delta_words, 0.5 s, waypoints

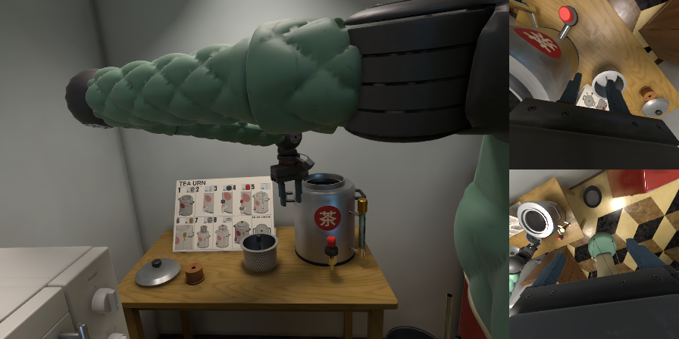R 552 -110 834, 0 100 0, 97 0 -26, 110. L 90 331 849, 0 100 0, -92 0 -39, 44. Base. Camera 595, -2 25 97, 100 8 0

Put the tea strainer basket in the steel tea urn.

R away 1 L left 113 down 111 away 58 ccw 21 B500500500
